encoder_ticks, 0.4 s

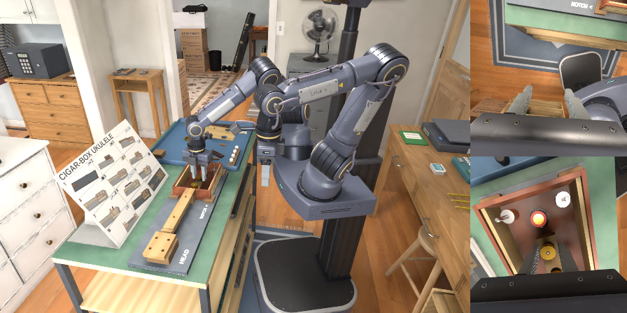R joints -51 62 -47 84 27 56 125, 493 -4 908, 0 -1 -100, -86 51 0, 34. L joints 35 -11 26 108 -16 79 -24, 300 330 1116, 0 0 -100, -30 -96 0, 58. Torso joints 522. Base. Camera 479 1031 1606, -11 -85 -51, -99 14 -2
1464,2759,1516,3005,2357,2683,3472,34,2442,1924,2342,3280,1867,2948,1780,58,522,0,0,2048

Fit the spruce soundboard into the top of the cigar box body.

1455,2699,1503,3039,2324,2693,3421,38,2442,1924,2342,3280,1867,2948,1781,58,522,0,0,2048
